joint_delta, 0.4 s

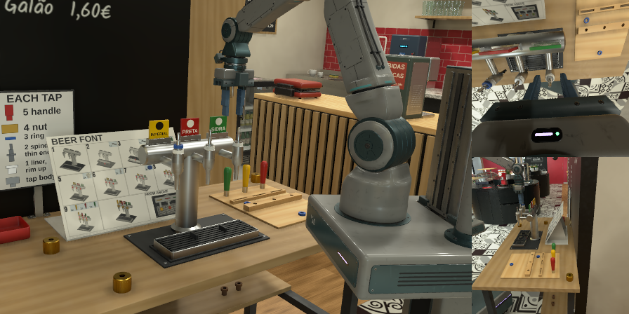R joints 51 20 -7 98 3 63 0, 326 -410 367, 0 1 -100, -87 -50 0, 40. Torso joints 565. Base. Camera 531 971 581, -15 -96 -24, -99 14 6

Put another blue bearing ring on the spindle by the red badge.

R579576483481519444397500 B500500500
